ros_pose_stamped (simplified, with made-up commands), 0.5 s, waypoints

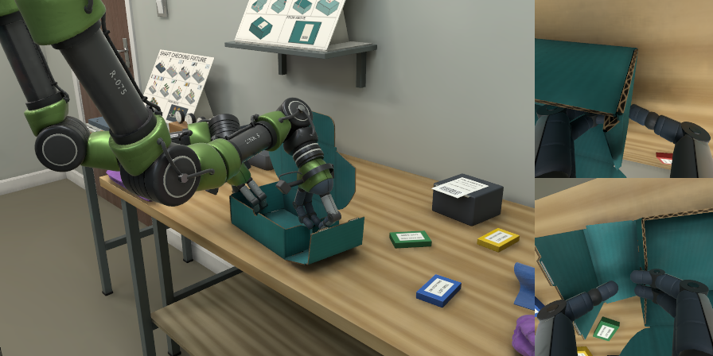R 567 -152 62, 5 -5 -100, 0 100 -5, 17, tips 0 -16 129, 12 17 132, -12 21 136. L 555 93 21, 37 -16 -92, 4 99 -16, 12, tips 0 12 125, 12 -17 131, -12 -16 130. Base. Camera -68 -1004 575, 48 80 -35, 85 -53 -4
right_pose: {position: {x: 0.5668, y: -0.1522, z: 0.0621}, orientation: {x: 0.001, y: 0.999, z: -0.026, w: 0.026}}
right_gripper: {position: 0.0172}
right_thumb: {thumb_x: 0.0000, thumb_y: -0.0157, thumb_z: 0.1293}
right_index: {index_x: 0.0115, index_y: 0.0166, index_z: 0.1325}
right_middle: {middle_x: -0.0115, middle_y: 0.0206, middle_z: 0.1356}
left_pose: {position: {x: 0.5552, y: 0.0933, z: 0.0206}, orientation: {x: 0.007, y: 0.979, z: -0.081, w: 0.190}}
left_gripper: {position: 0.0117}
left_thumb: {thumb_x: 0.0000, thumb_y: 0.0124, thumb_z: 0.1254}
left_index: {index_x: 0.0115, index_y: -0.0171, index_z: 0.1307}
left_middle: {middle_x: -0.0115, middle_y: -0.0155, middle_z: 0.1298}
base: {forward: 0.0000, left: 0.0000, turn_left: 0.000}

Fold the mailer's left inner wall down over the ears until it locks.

right_pose: {position: {x: 0.5781, y: -0.0629, z: 0.0889}, orientation: {x: -0.016, y: 0.988, z: 0.150, w: 0.041}}
right_gripper: {position: 0.0181}
right_thumb: {thumb_x: 0.0000, thumb_y: -0.0179, thumb_z: 0.1294}
right_index: {index_x: 0.0115, index_y: 0.0174, index_z: 0.1304}
right_middle: {middle_x: -0.0115, middle_y: 0.0166, middle_z: 0.1311}
left_pose: {position: {x: 0.5549, y: 0.0935, z: 0.0211}, orientation: {x: 0.007, y: 0.978, z: -0.082, w: 0.190}}
left_gripper: {position: 0.0002}
left_thumb: {thumb_x: 0.0000, thumb_y: 0.0044, thumb_z: 0.1217}
left_index: {index_x: 0.0115, index_y: -0.0034, index_z: 0.1225}
left_middle: {middle_x: -0.0115, middle_y: -0.0021, middle_z: 0.1213}
base: {forward: -0.0001, left: 0.0000, turn_left: 0.000}
